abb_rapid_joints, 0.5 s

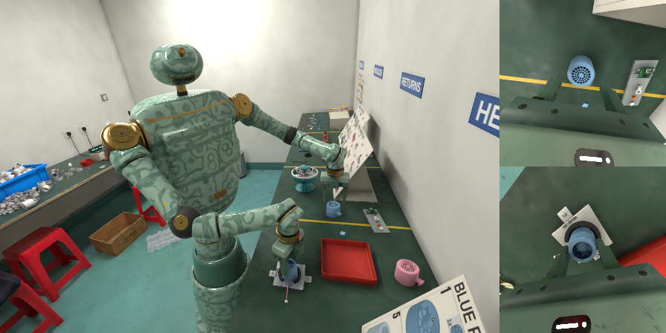R joints 48 -1 -58 63 74 -113 82, 465 0 56, -3 0 -100, -9 100 0, 50. L joints 26 51 -30 94 89 -109 -9, 423 390 83, 0 1 -100, 91 41 1, 69. Torso joints 414. Base. Camera 805 -407 669, -68 60 -42, 70 70 -13
T_ROB_R: MoveAbsJ [48.1,-1.4,-57.7,63.4,73.9,-113.3,82.2], vmax, fine, tool0;
T_ROB_R: g_MoveTo 50.2;
T_ROB_L: MoveAbsJ [25.5,50.6,-30.0,94.0,88.5,-109.3,-9.0], vmax, fine, tool0;
T_ROB_L: g_MoveTo 68.7;
Set_torso [413.7];
Set_base [0.0,0.0,0.0];

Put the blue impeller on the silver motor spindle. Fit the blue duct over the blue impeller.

T_ROB_R: MoveAbsJ [48.2,-1.3,-57.6,64.0,74.4,-114.2,83.0], vmax, fine, tool0;
T_ROB_R: g_MoveTo 43.3;
Set_base [-0.1,0.0,0.0];
